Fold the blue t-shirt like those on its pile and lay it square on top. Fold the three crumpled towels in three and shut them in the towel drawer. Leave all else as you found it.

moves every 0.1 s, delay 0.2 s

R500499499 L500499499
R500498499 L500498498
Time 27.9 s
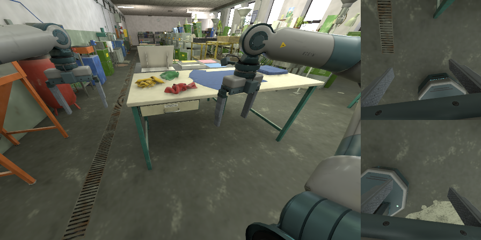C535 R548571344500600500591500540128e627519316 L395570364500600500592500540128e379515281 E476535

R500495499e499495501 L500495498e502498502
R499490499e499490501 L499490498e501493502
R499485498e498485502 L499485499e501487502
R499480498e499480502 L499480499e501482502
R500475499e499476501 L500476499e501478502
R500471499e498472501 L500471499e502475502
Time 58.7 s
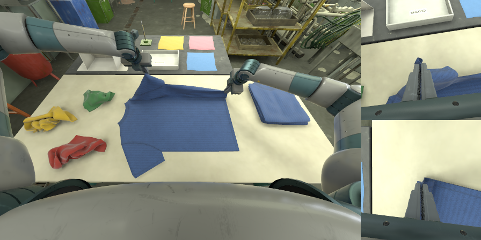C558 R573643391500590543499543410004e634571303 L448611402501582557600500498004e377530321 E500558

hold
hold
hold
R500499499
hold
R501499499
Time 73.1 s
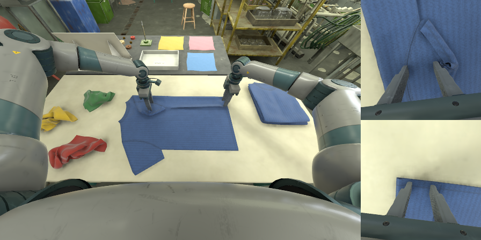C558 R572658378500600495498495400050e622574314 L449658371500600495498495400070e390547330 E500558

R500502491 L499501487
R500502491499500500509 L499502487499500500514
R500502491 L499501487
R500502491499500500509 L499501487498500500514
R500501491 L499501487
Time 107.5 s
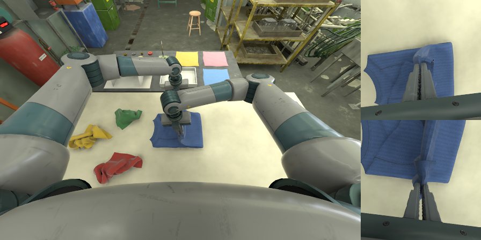C558 R498652319514599500599486500006e571582333 L498653373514599500599486499003e414564337 E500558

hold
hold
hold
R495503498500500499500 L494503498500500499500
R489508498500500497500 L489508498500500497500
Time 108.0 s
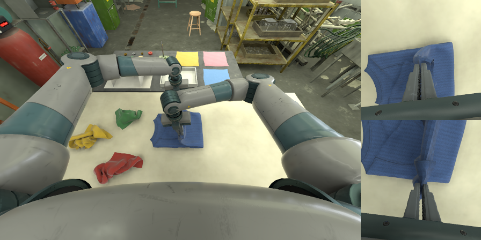C558 R498652319514599500599486499006e572582333 L499653373514599500599486499003e415564337 E500558

R481515497500500495500 L481514497500500495500
R476519497500501494500 L476519497500500493500
R473522497500501493500 L474522497500500493500
R473524497501501493500e456506498 L474524497500501492500
R475525497501500493500e455498499 L476525497500501493500
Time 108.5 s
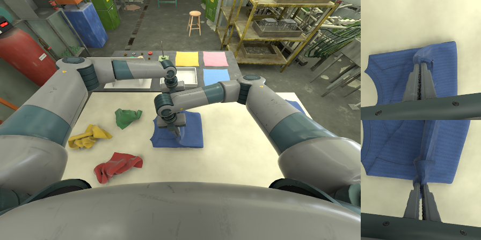C558 R493657319518598499598482499006e563585333 L493657373518598500598482499003e408568334 E500558

R477526498501500494500e457500497 L476526497500500493500
R478527499500500494500 L478527498500500493500
R478528498500500494500 L478528499500500493500
R478527499500500493500 L479528499501500492500
R478527499501500492500 L478527499501499492500
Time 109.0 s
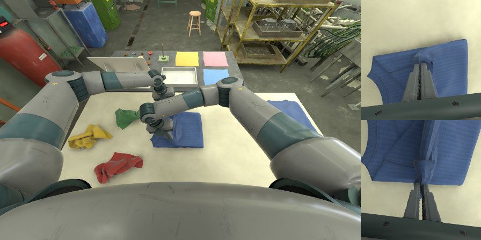C558 R483668318529596499596471499006e545587332 L483668372528596499596472499003e396577328 E500558

R478527499501500492500 L478527499501499491500e482520483
R479526499501499491500 L478526499500500491500e484520483
R483522499500499492500 L482521499500500492500
R487516499500499494500 L487516499500500494500
R493508499501500497500 L493508499501500496500
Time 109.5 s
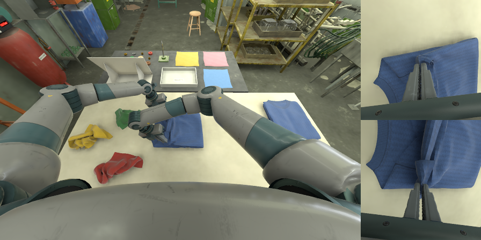C558 R473680318540591499591460499006e527593325 L474680372540592499592460499003e388585321 E500558

hold
L500500499
hold
hold
hold
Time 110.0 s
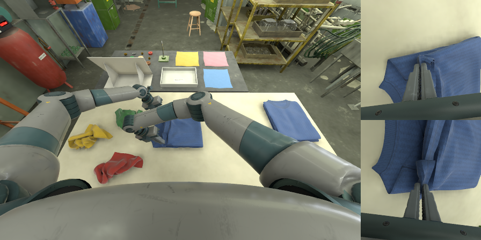C558 R470684318546589500589454499006e519595321 L470684372545589500589455498003e385589317 E500558

L501499499
hold
L502498499
hold
L502498499
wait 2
R500499498 L501499498
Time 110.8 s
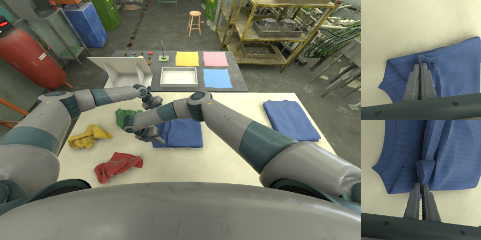C558 R470684319545589500589455499006e519595321 L471684372545589500589455498003e385589317 E500558

R500499498500500500516 L500498498500500500519
R499498498 L499497498
R498496498500500500526 L498495498500500500518
R496491499 L496491498
R494487499500500501500 L495486499500500501500
R494481499500500507500 L494481499500500507500
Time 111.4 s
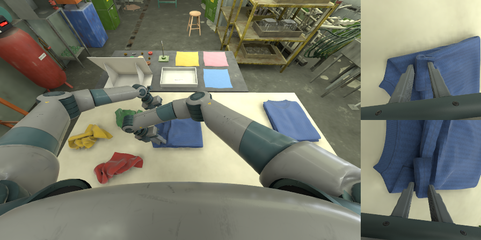C558 R469683318546589500589454499032e518595321 L470683372545589500589455498032e384589317 E500558

R497477499500500514496 L497477499499500514496
R507475500500500520500 L506475499500500520500
R518477500500500522492 L518476499500500523489
R530482499500500523500 L530482499500500524500e555474536
R537489499500500523494 L537488499500500524494e567479535
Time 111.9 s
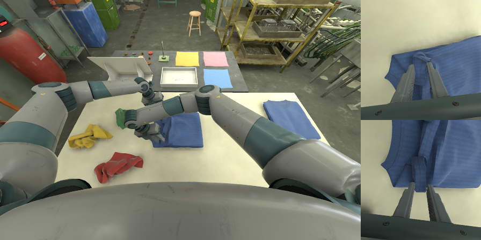C558 R469675318531595500595469499019e527591326 L470675372531595500595469499019e386581321 E500558

R538498498499500522500 L537497499500500522500e572487530
R533504498499500519500 L532503499501500520500
R522505497499500513500 L521504498
L511502499501500507500
L502500499
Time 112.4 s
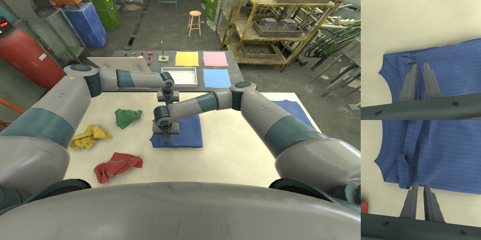C558 R481673318500600500600500499014e561591330 L482673372500600500600500498014e410573334 E500558

hold
hold
hold
hold
hold
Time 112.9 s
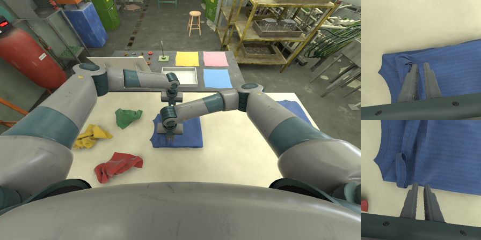C558 R483674318496600500600504499014e568592329 L484674372496600500600504499014e417573335 E500558

R501499499
R501499499
hold
hold
hold
R499509503501500501500 L498508497500500501500
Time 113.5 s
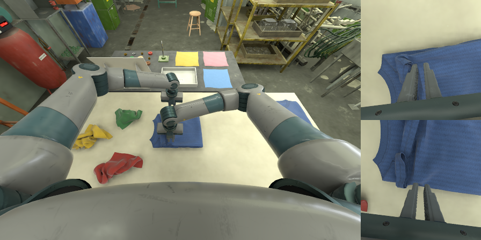C558 R483674318496600500600504499014e568592329 L484674372496600500600504498014e417573335 E500558

R497519506501500502500 L497518495500500503500
R497529506500500502500 L497528495
R498532503 L499532497
R500531501 L500531498
R500527499 L500527499
R500522499 L499522499
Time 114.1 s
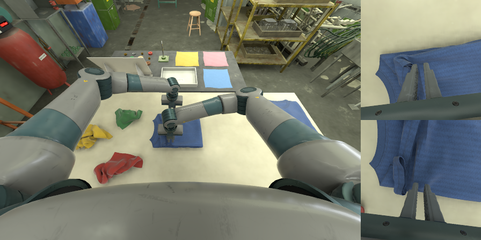C558 R482682320495600500600505499014e568596327 L483682371494600500600506499014e419578334 E500558

R500518498 L499518499
R497511499 L497511498
R494505499500500501510 L494505499500500500510e499501499
R491502499 L491501499
R489501499500500500514 L489501499500500500514
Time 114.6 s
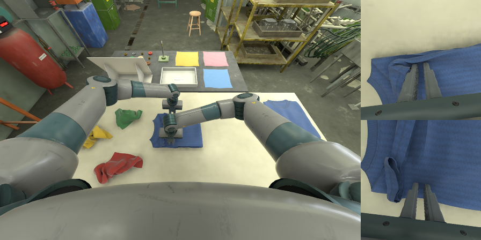C558 R482691320494600500600506499014e567601325 L483691371494600500600506498014e421585333 E500558

R488501499 L488501499
R489501499500500500514 L488501499500500500514
R489501499 L488500499
R490501499500500501515 L489501499500500501514
R489501499 L488501499
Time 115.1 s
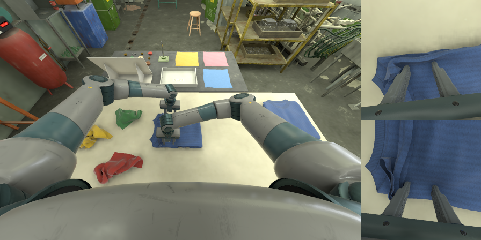C558 R478691320494600500600506499051e563601326 L479691371494600500600506498052e418584333 E500558

R490501499500501501514 L489501499500500501514
R489501499 L488500499
R489501498500500500514 L489500499500500501514
R489501498 L488500499
R490501498500500501514 L488501498500500501514
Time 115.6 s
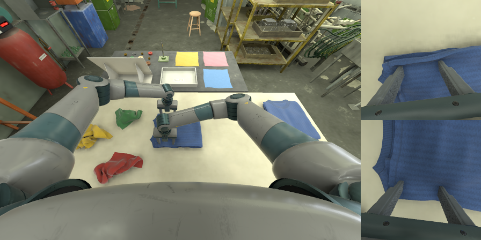C558 R474691321494600500600506498080e559602326 L475691371495600500600505498080e414583332 E500558

R489500499 L488500498
R490500499500500501514 L489501498500500501514
R492501499
R497501499500500501504 L495501499500500501504
hold
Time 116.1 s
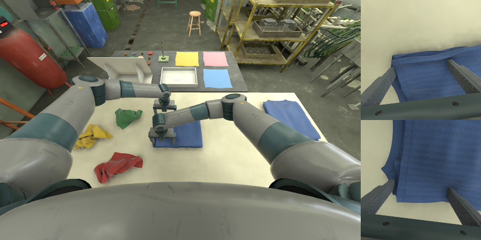C558 R469691320495600500600505499122e554602326 L470691371495600500600505498122e410583331 E500558

hold
R500501499
L499501499500499502500
hold
hold
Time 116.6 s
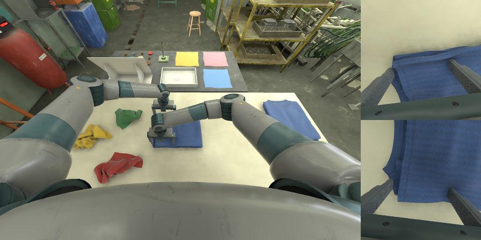C558 R468691320495600500600505499126e553602325 L469691371495600500600505498126e409583331 E500558

L499500499500500502500
hold
R500498499 L499498499
R500494499 L499494499
R500485499e505497502 L499485499e500490504
R502473499 L499475499e498483505
R508461498501500499484 L500464499
R519452497501500495500 L501456499
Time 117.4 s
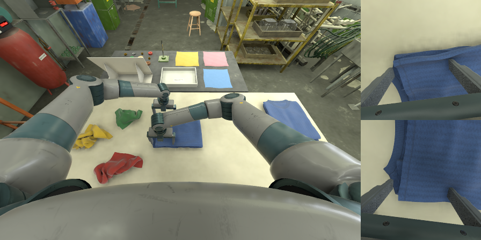C558 R468689320495600500600505499126e554601326 L469689371494600500600506498126e409581331 E500558

R528450496500500494472 L501456498
R534451496 L500460499
R530461497 L500471499
R520476497 L501483499
hold
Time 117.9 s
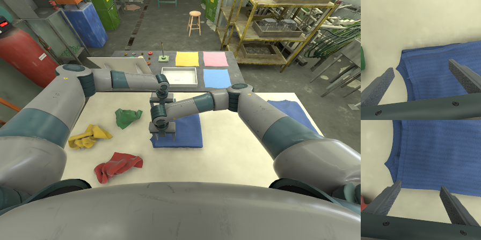C558 R476671319499600501600501499090e560591331 L469673371494600501600506499126e405572333 E500558

hold
hold
hold
hold
hold
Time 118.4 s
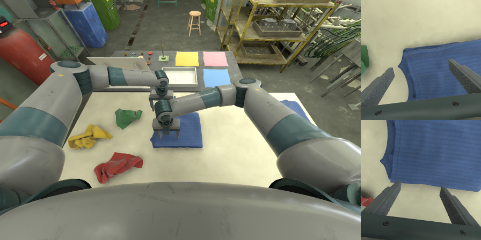C558 R481665319500600500600500499090e564587332 L469669371494600500600506499126e404569333 E500558

hold
R501500497499501500500
R501500493497503501500
R501501488495505502500e507504498
R500501482492508503500e510504498
R500501477489510504500e512505497
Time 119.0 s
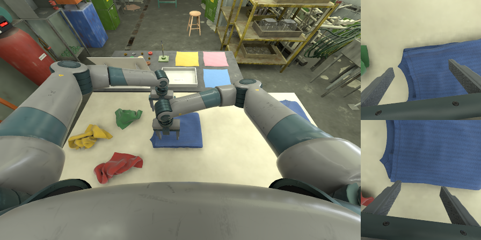C558 R481665318499600498600501497090e564588332 L469669371494600500600506499126e404569333 E500558

R499500472486513505500e515506496
R498498467483516506500e518507495
R497496463481520506500e521508494
R496492460478523505500e523509493
R494487458474525505500e525510491
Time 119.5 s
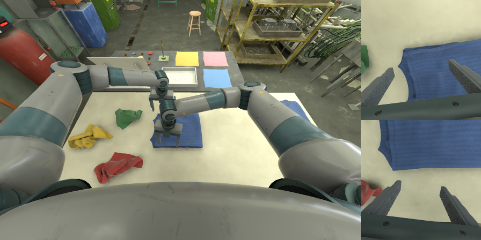C558 R480665307491598481598505478090e569590330 L469669371494600500600506499126e404569333 E500558

R492482457471528505500e528510490
R490476458469531504500e531511488
R488470460466534503500e533512486
R487463465463536502500e535512484
R485457472459538500500e536511483
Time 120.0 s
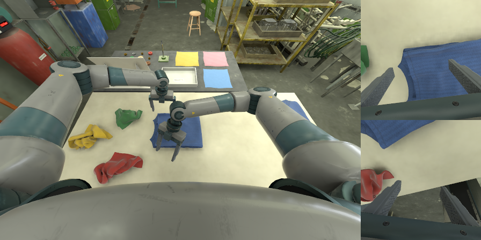C558 R477659290471583453581495441090e579594327 L469669371494600500600506499126e404569333 E500558

R484452481456539499500e537511481
R484449492453540497500e538512478
R485447503450542496500e539511476
R487447516447542494500e540511474
R491449529445543493500e541510472
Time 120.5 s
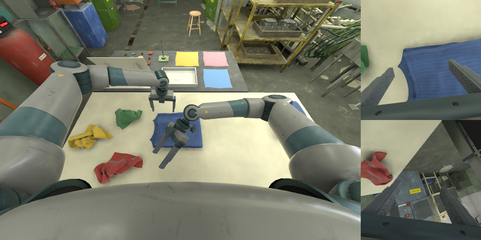C558 R470640281439548437539450423090e594598320 L469669371494600500600506499126e404569333 E500558

R496454541442542493500e540509470
R501462552440542492500
R506471562438542492500
R511481569437541493500
R517492573436540493500
